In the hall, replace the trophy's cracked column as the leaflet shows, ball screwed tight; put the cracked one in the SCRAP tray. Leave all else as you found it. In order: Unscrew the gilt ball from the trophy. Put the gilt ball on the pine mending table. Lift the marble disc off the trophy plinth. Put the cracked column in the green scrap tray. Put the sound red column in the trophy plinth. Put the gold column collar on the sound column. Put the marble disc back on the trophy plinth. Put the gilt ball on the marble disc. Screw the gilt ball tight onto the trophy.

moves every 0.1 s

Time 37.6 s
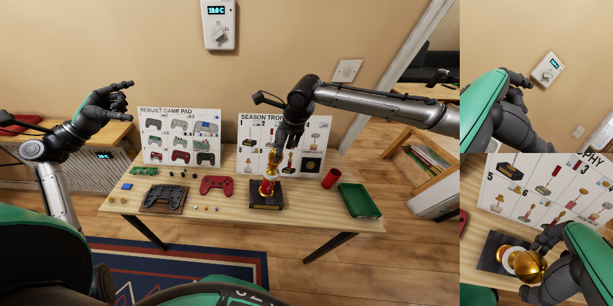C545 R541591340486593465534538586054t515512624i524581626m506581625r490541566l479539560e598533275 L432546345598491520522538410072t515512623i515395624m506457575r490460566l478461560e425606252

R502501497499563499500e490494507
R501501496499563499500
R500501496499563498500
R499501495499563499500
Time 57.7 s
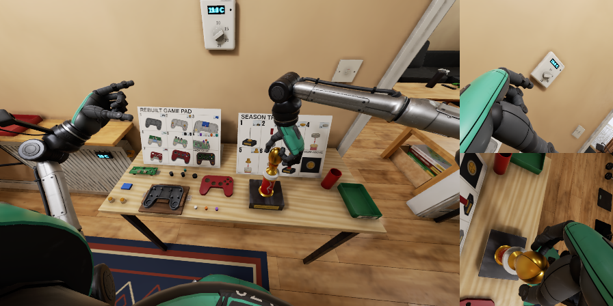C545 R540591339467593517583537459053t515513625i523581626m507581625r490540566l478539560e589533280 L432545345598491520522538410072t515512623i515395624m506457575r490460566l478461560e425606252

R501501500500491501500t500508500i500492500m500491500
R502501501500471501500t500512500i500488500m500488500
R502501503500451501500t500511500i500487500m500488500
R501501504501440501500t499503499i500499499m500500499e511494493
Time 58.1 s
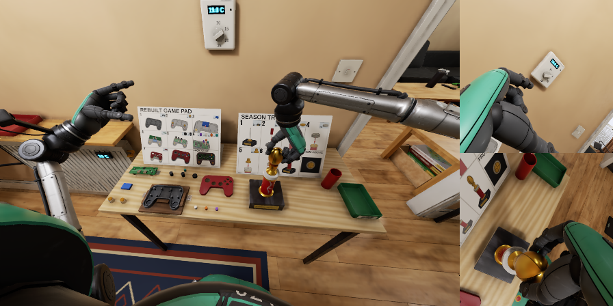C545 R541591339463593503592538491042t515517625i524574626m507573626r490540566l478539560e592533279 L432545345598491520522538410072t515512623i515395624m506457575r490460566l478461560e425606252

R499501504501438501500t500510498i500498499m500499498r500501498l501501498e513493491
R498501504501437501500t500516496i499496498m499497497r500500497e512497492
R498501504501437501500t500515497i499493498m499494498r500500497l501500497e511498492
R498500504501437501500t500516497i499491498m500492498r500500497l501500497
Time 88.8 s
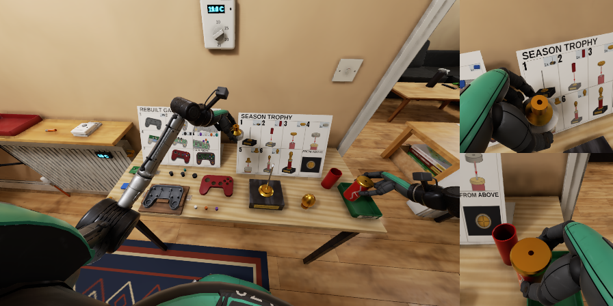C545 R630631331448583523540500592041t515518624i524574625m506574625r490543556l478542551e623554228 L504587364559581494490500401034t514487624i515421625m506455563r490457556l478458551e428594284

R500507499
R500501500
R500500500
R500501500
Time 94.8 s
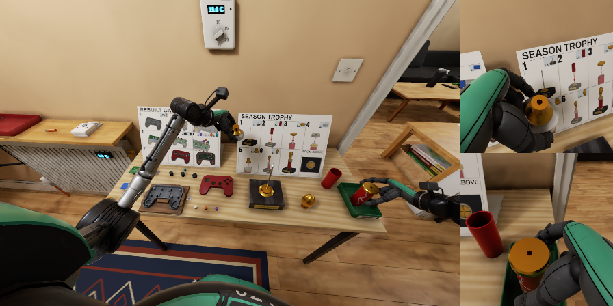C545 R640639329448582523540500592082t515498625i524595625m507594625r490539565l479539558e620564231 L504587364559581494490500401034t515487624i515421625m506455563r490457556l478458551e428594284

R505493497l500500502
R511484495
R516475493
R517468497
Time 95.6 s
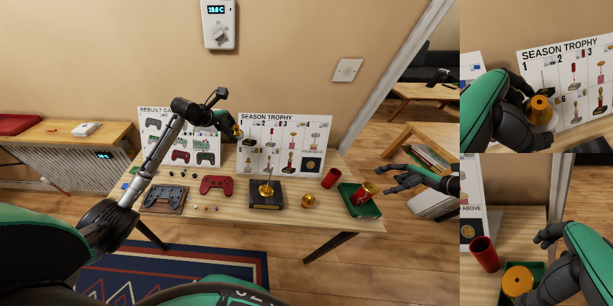C545 R645621333447582521537500593082t515498625i524595625m507595625r490540566l478539559e622558233 L504587364559581494490500401034t515487624i515421625m506455563r490457556l478458551e428594284

R461504540501493500500
R464509533501494500500
R473508524500496500500e490504521
R485505513500498500500e495499512
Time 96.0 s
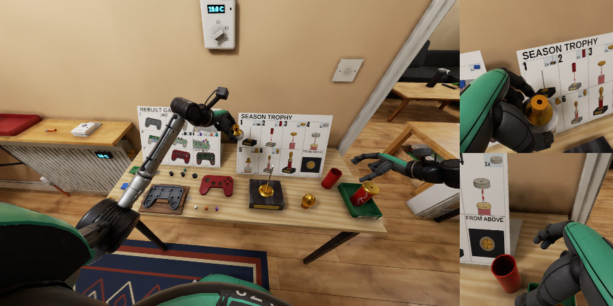C545 R632622346445582517529500596082t515498625i524595625m507595625r490540566l478539559e617561244 L504587363559581494490500401034t515487624i515421625m506455563r490457556l478458551e429594284

hold
hold
hold
hold
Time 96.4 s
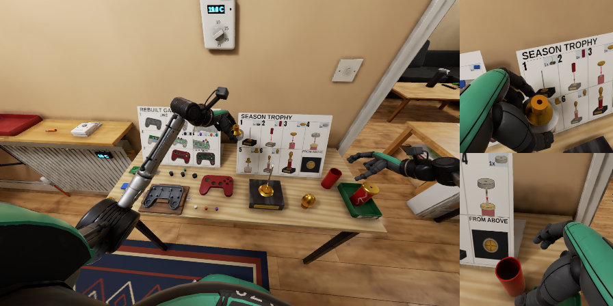C545 R630623348445582516528500596082t515498625i524595625m507595625r490540566l478539559e616561245 L504587364559581494490500401034t515487624i515421625m506455563r490457556l478458551e428594284

R497505501t500502500i500496500m500497500
R494510502t500507500i500490500m500491500
R490517503t500510500i500494500m500489500
R488522503t500509500i500494500m500495500
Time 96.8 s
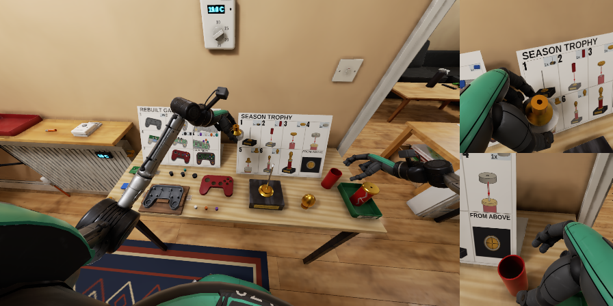C545 R627627349445582516528500596065t515506625i524587625m507585625r490540566l478539559e615562246 L504587364559581494490500401034t515487624i515421625m506455563r490457556l478458551e428594284

R484525504t500503500i500496500m500497500
R484526504t500502500
R485523505t500500499i500499500 Lt500485498
R488520504500501500500t500505499i500497500m500496499r500500499l501500499
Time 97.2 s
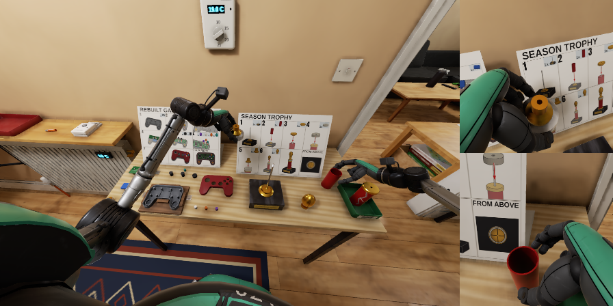C545 R621637351445582516528500596060t515509624i524584625m507584625r490540566l478539559e612567249 L504587364559581494490500401034t515487624i515421625m506455563r490457556l478458551e428594284

R491513503t500501500i500499500m500499500r500500501l501500500
R495509501
Ri500501500r500500501
Rm500501500
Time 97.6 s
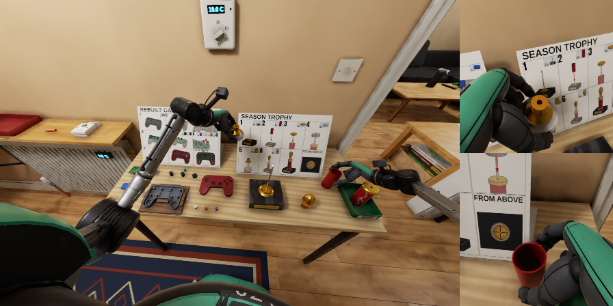C545 R619640351445582517528500596058t515510625i524583625m507583625r490540566l479539559e610569250 L504587364559581494490500401034t514487624i515421625m506455563r490457556l478458551e428594284

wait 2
Rt500505500i500494500m500494500
R500501500t500511500i500488500m500488500
Rt500512500i500488500m500488500
Rt500511500i500488500m500488500
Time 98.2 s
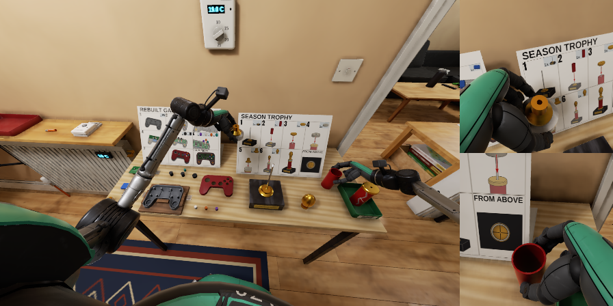C545 R619640351445582517528500596042t515517625i524574626m507573626r490540566l479539559e610569250 L504587364559581494490500401034t514487624i515421625m506455563r490457556l478458551e428594284

Rt500502499i499499499m500500499r500500499
Rt501508498i499498499m499499498r500500498l500500498
Rt502515497i499496499m499497498r500500497
Ri499494499r500500497l501500497
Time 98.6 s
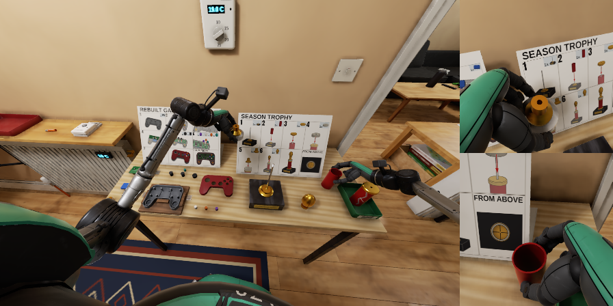C545 R619640351445582517528500596041t515518624i524575625m506573625r490540564l479539558e610569250 L504587364559581494490500401034t514487624i515421625m506455563r490457556l478458551e428594284

R500498500t501514498i499491499m500493499r500500497
R500493500t501514498i499490498m500492498r500500497l501500498
R499485500r500500497l500500498
R496476499500499500500r500500497l500500498
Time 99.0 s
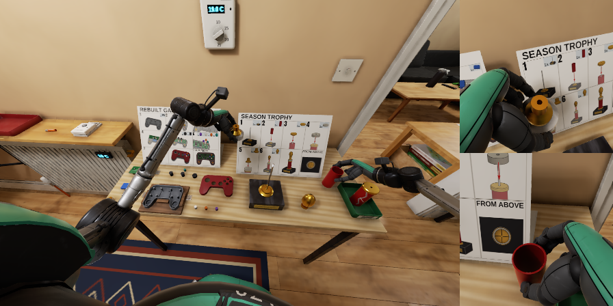C545 R619637351445582517529500596040t515518624i524574625m506572625r490540561l479540555e612568248 L504587364559581494490500401034t514487624i515421625m506455563r490457556l478458551e428594284

R489469497500497500500e517478487
R479465495500495500500i499492499m500494499r500501497l500501498 Lt502485498
R470464493500493500500
R463464491500491500500
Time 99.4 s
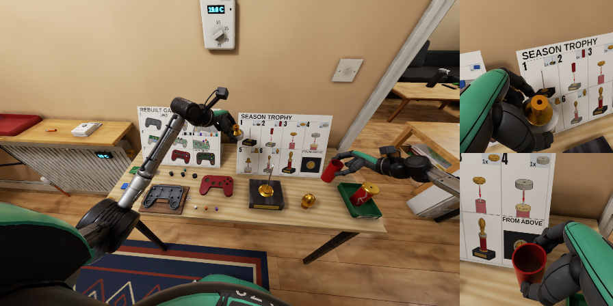C545 R609621350444582513522499598041t515518624i524574625m506572625r490541558l479541553e618559242 L504587364559581494490500401034t515487624i515421625m506455563r490457556l478458551e428594284

R460464491499490500500m500494498r500501499l500501498
R458464491499490500500
R458463491500490500500
R458464490500490500500r499501499
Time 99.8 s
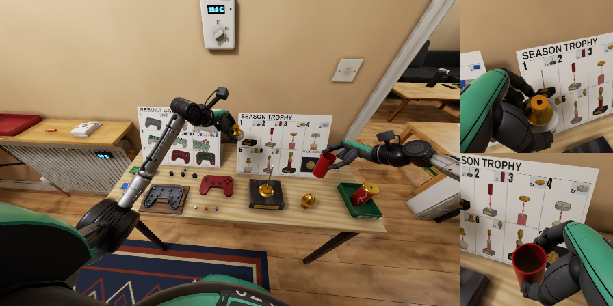C545 R592607346443582506509499600040t515518624i524574626m506572625r490541557l478541551e621553238 L504587364559581494490500401034t515487624i515421625m506455563r490457556l478458551e428594284

R459464491500490501500
R459464491500490501500e502486502
R459464491500490500500e501486505
R459464491500490500500e500487506
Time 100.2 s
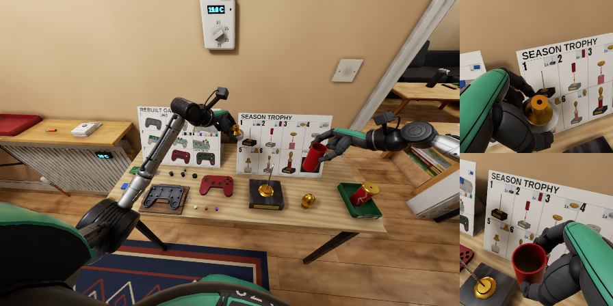C545 R578594343443582499497499600040t515518624i524574626m506572625r490542556l478541551e623547238 L504587364559581494490500401034t515487624i515421625m506455563r490457556l478458551e428594284

R457466491499490500500
R456468492500490500500
R454472494500490500500
R452477496500490500500
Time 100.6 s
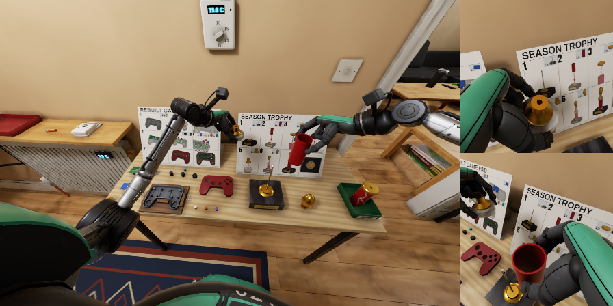C545 R557579340444582490482500598040t515518624i524574626m506572625r490542556l478541551e621545243 L504587364559581494490500401034t515487624i515421625m506455563r490457556l478458551e428594284

R454484498500491500500
R461494499500493500500
R473503499500495500500e494498513
R486508499
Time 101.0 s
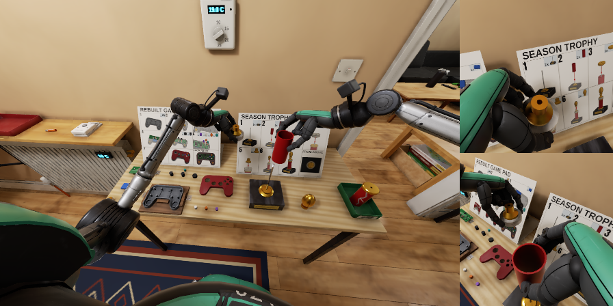C545 R543577340445582485473500596040t515518624i524574626m506572625r490542556l478541551e618544251 L504587364559581494490500401034t515487624i515421625m506455563r490457556l478458551e429594284

R495508499
R499505500500500501500
R500502500
hold
